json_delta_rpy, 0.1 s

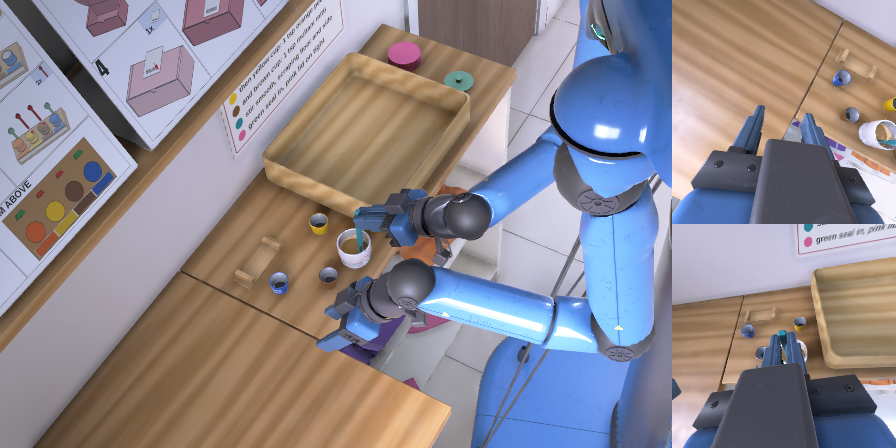R 452 -5 145, 86 -22 -47, -25 -97 0, 11. L 469 214 119, 65 0 -76, 0 -100 0, 54. Base. Camera 139 1037 1554, 20 -57 -79, -97 -21 -10

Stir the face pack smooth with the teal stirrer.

{"right": {"position": {"x": 13.4, "y": 0.2, "z": -0.5}, "grip": 0.00}}
